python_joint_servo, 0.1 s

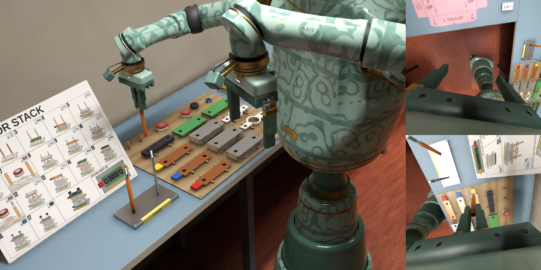R joints 45 64 -43 101 113 -121 49, 421 -407 267, -1 -1 -100, 34 -94 0, 12. L joints 132 47 -110 99 158 -119 89, 427 254 527, 0 0 -100, 0 -100 0, 110. Torso joints 472. Base. Camera 880 987 1068, -36 -76 -54, -88 47 -8
right.servo_j([0.793, 1.118, -0.744, 1.762, 1.979, -2.104, 0.855])
right.gripper.move(0.012)
left.servo_j([2.311, 0.818, -1.924, 1.723, 2.759, -2.073, 1.550])
left.gripper.move(0.110)
torso.move(0.472)
base.move(0.000, 0.000, 0.000)

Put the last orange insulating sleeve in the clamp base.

right.servo_j([0.969, 1.009, -0.867, 1.808, 2.089, -2.241, 1.106])
right.gripper.move(0.009)
left.servo_j([2.311, 0.819, -1.923, 1.723, 2.759, -2.072, 1.549])
base.move(0.000, 0.000, 0.001)
